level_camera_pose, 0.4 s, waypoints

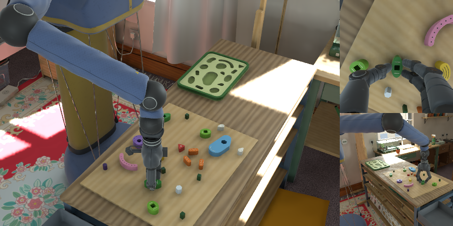R -45 1147 1048, 0 100 0, 4 0 100, 24, tips 0 -23 176, 15 24 178, -15 24 178. Base. Camera 1185, 1 63 78, 100 -1 0
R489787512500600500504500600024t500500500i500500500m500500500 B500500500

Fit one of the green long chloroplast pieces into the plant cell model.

R489783512500600500504500600009t500507498i500493498m500493498 B500501500
